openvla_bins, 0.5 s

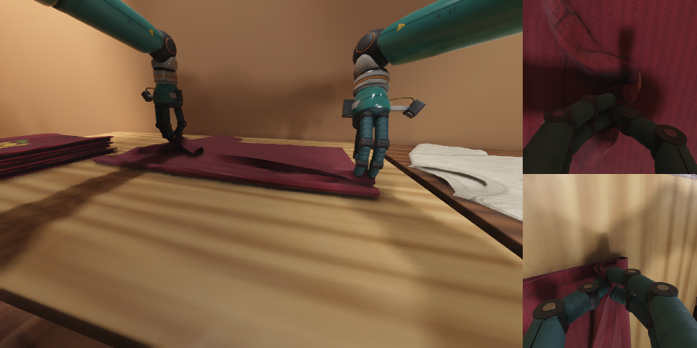R 189 -8 320, -13 99 -10, -23 -13 -96, 0, tips 0 -8 145, 12 4 147, -12 6 147. L -266 -112 534, -1 94 33, 26 -32 91, 0, tips 0 8 145, 12 -2 146, -12 -5 146. Base. Head 15 22. Camera 151, 0 -93 -37

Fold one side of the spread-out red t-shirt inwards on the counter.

128 132 131 123 128 128 1 128 128 128 128 128 128 128 128 128 129 142 137 127 128 128 0 128 128 128 128 128 128 128 128 128 128 128 128 128 128
